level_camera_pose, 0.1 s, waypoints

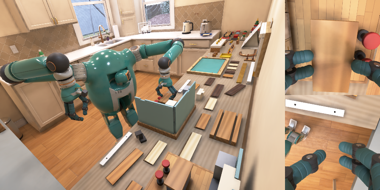R -315 362 506, 1 100 0, -36 0 -93, 18, tips 0 -18 146, 12 17 147, -12 17 146. L 86 525 822, 0 100 -1, -81 0 58, 49, tips 0 33 132, 12 -33 133, -12 -33 133. Base. Camera 639, -7 51 86, 99 13 0
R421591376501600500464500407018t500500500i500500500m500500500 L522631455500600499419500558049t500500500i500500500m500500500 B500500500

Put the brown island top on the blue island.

R421591376501600499464500407019i500499499 L522633455499600500418499558034t500494498i500505499m500505498
